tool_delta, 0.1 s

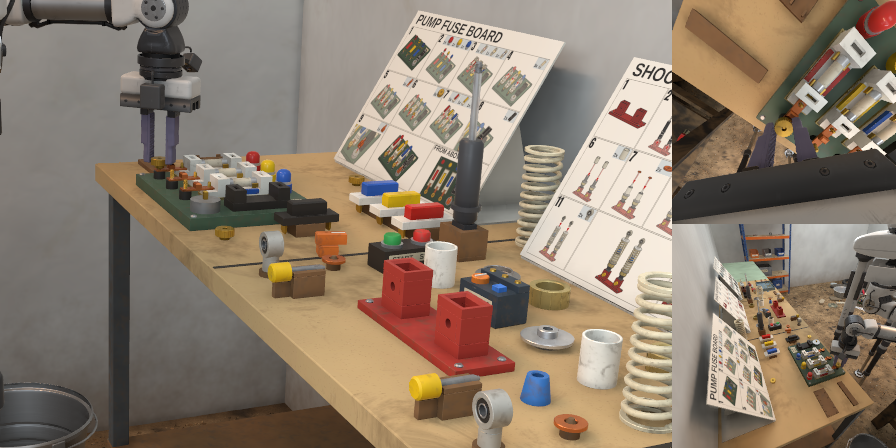R -247 383 1670, 0 100 0, 98 0 -21, 24. Base. Camera 1208, 2 28 96, 100 -6 0

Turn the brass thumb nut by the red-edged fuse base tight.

R500500499500500561476
